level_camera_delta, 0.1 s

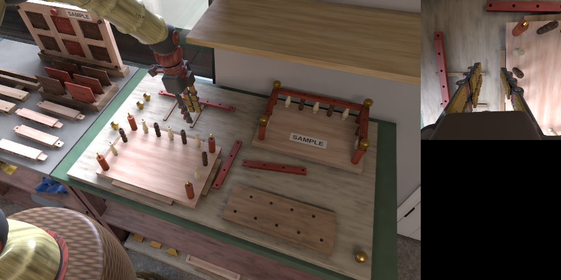R -96 692 684, 17 98 -2, -34 4 -94, 38. Camera 1623, -4 77 63, 100 5 0

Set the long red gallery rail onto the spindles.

R499516553502501504500
